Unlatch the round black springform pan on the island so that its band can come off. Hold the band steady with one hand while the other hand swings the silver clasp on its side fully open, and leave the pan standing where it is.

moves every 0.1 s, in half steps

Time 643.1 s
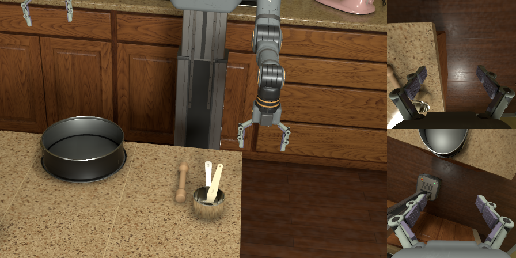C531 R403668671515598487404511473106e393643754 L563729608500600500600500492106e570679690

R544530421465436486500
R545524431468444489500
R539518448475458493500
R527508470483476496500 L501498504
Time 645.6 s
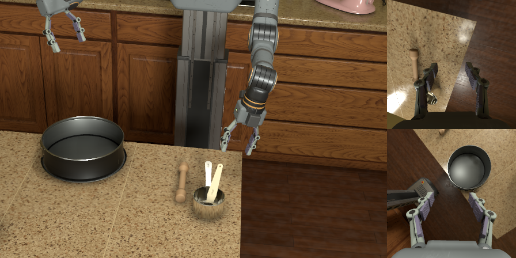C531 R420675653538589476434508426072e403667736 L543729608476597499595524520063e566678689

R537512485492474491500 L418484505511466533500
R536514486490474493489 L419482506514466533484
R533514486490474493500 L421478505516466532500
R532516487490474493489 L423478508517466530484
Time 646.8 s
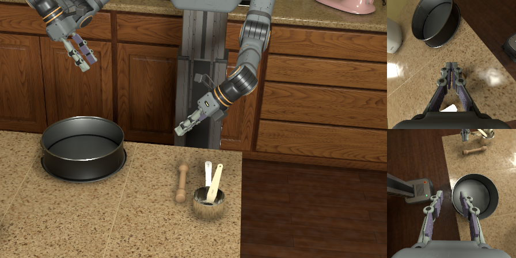C531 R434685646560579485475501403040e414678726 L504716610430571502546544577000e559676689

R508508500497490497500 L442460510531474528500
L443458512531476528500
L446456512533478527500
R503498503 L449456512534478526500
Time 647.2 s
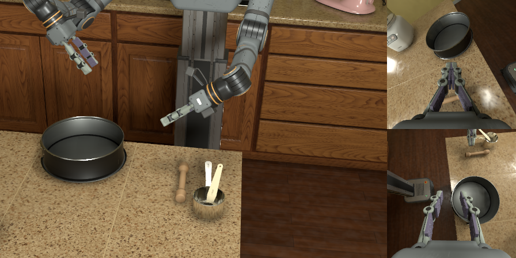C531 R434687645561578487479500402040e415678725 L493710611419558503528534590000e557676690

L451454512536480527500
L453454511536480527500
L456454511537482526500
L458454511536484524500
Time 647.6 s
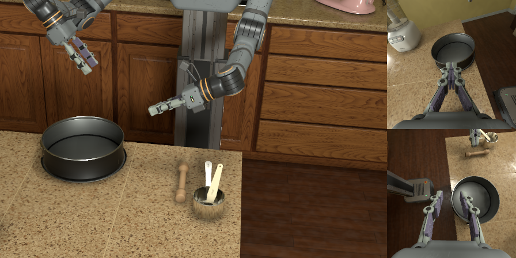C531 R434687645561578487479500402040e416678724 L485703612411545504513516598000e555675690

L466460510533486521500
L476468509526490517500
L487480507
hold
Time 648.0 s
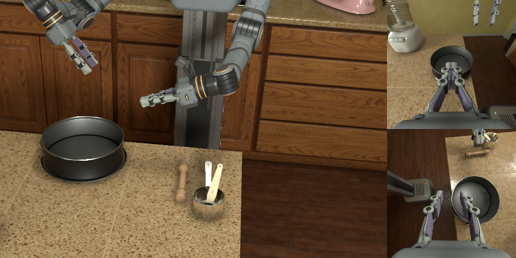C531 R434687645561578487479500402040e416678724 L479697613406535505505501600000e554674690

hold
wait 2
L503498506
R501500504 L503500506
R503510503e503512494 L503510506e502506496
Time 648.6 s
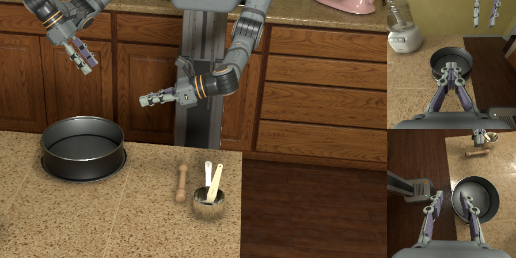C531 R434687645561578487479500402040e416678725 L479697613406534505505500600000e554675690

R503524503e503528494 L504524504e502522496
R503542503e505544493 L503542503e502536496
R501554501e504554496 L503554503e500544494
R501564501e504558499 L503562503e502546493
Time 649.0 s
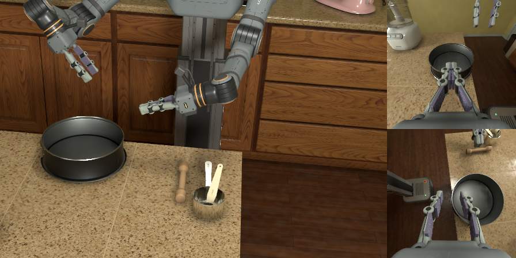C531 R434695645561578487479500402040e416684725 L479705613406534505505500600000e554680690

R503560503e504558499 L503560503e502546496
R503554503e504556496 L504554504e502546496
R503550503e503554494 L503550506e502546496
R503548503e503552494 L503548506e502546496
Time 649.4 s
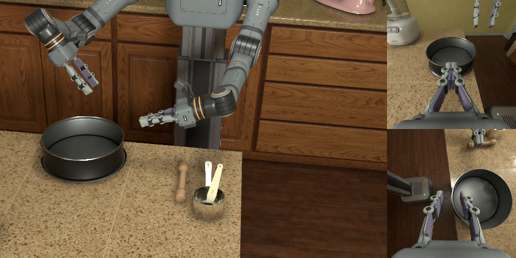C531 R434705645561578487479500402040e416694725 L479715613406534505505500600000e554690690

R503550503e503552494 L501548504e500546494
R503550503e503554494 L503550503e500546494
R503552503e503554494 L503550503e502548496
R503552503e503554494 L504552504e502548496
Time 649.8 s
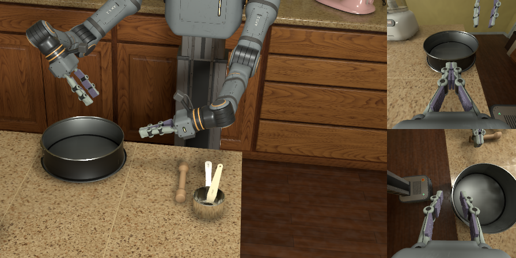C531 R434714645561578487479500402040e416703725 L479724613406534505505500600000e554699690

R503550503e503552494 L504550504e502546496
R503546503e503550494 L504546504e502546496
R503536503e503548492 L501536504e500546497
R503522503e502534490 L501522504e500532497
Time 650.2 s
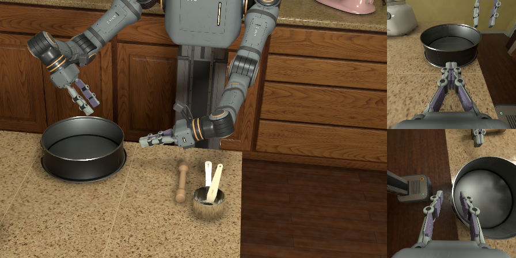C531 R434722645561578487479500402040e416712725 L479732613406534505505500600000e554708690

L501508504
hold
hold
hold
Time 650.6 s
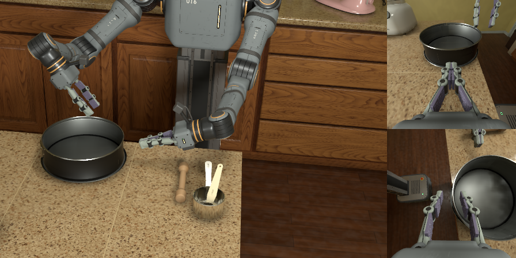C531 R434722645561578487479500402040e416714724 L479732613406534505505500600000e554710690

hold
R503502500
R513514499 L503500503
R523530495499498501480 L503502503
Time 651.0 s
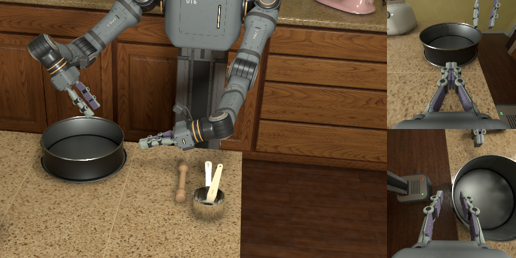C531 R435724645561578487479500402040e416714724 L479733613406534505505500600000e554710690

R534540493 L501504501501498501500
R537542493 L501504501
R527530497
hold
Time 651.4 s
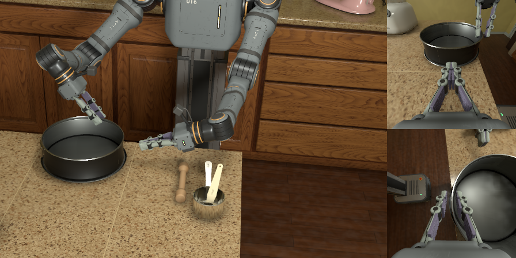C531 R440730644561578487480500402020e420718724 L479734613406534504504500600000e554710690

hold
R503498503500500500480
R503498503
hold
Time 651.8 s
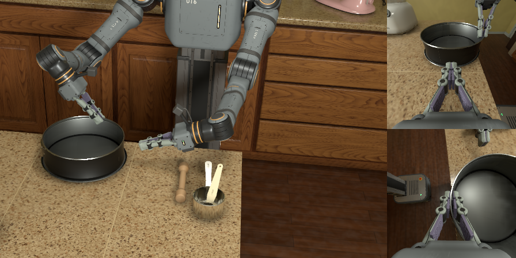C531 R440731644561578487480500402004e420719724 L479734613406534504504500600000e554710690

hold
hold
hold
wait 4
L505496506
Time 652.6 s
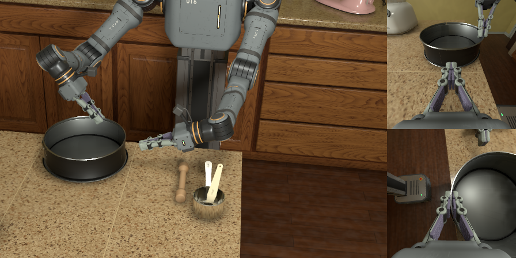C531 R440731644561578487479500402002e420719724 L479734613406534504504500600000e554710690

L507496507
hold
hold
hold
R511496500497508500500
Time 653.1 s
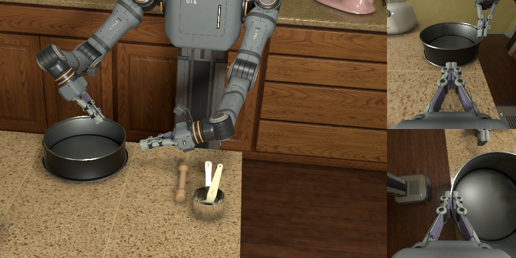C531 R440731644561578487479500402002e420719724 L479734613406534504504500600000e554711690

R523496498497518500500 L501496504
R536496492497532500500
R543496488497540500500
R545496483497546500500
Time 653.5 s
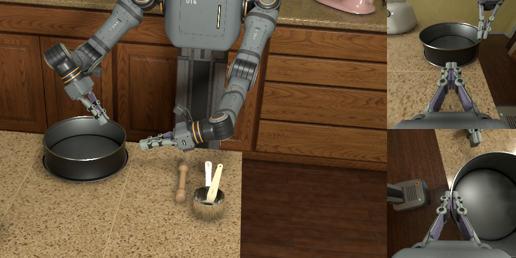C531 R445731642558578478464500407002e420721728 L479734614406534504504500600000e554711690

R545496481499546499500
R543496476499548499500
R544496474497548500500
R541496471497548500500
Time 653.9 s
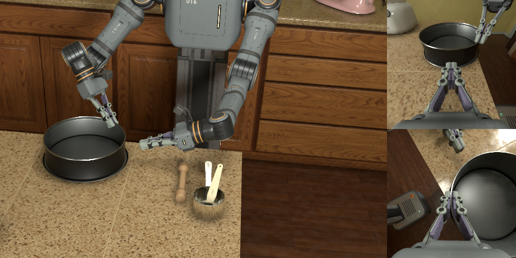C531 R452731638549578462439500421002e424726730 L479734614406534504504500600000e554711690

R537496469497546500500
R534496466497546500500
R533496465497546500500
R530496462497548500500
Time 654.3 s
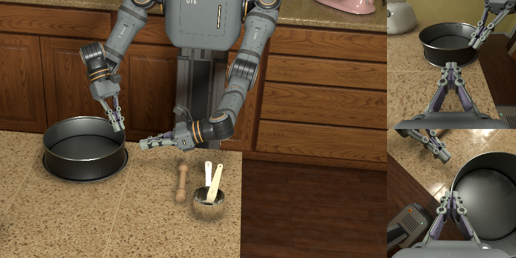C531 R458731632536579450419500441002e436732728 L479733614406534504504500600000e554711690

R527496459497548500500
R523496457499546501500
R520496457499546501500
R516496455499546501500
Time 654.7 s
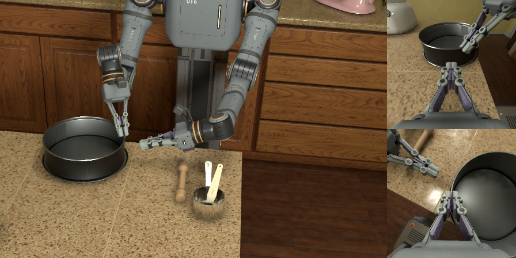C531 R461731625521579442406500467002e452735722 L479734613406534504504500600000e554711690

R513496455499548501500
R510496455499548501500
R505496455499548501500
R502496455499548501500
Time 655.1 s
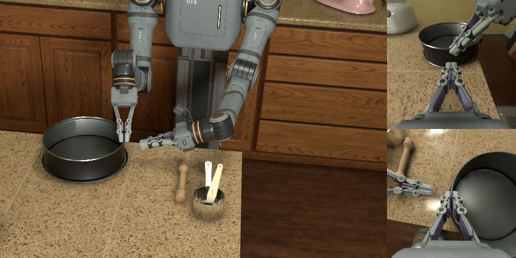C531 R463731616503579438400500495002e467734717 L479734613406534504504500600000e554711690

R498496453499548501500
R493496454499548501500
R491496454497548503500
R488496457497548503500
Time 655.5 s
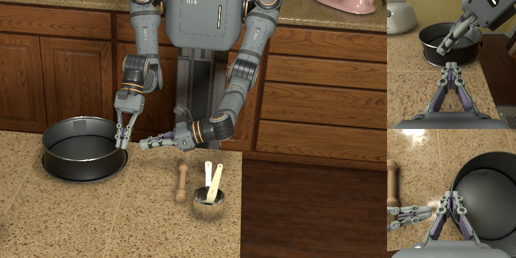C531 R462731608485579440403500524002e476729711 L479734613406534504504500600000e554711691

R485496457497546503500
R481496458499546501500
R476496459499548501500
R472496461499548501500
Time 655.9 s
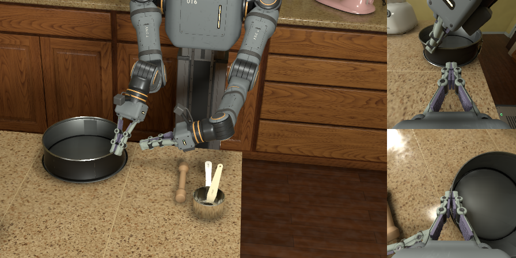C531 R459731600469579447414500551002e478721704 L479734613406534504504500600000e554711691

R469496463500548503500
R466496466500546503500
R466496469500546503500
R463496472500546503500
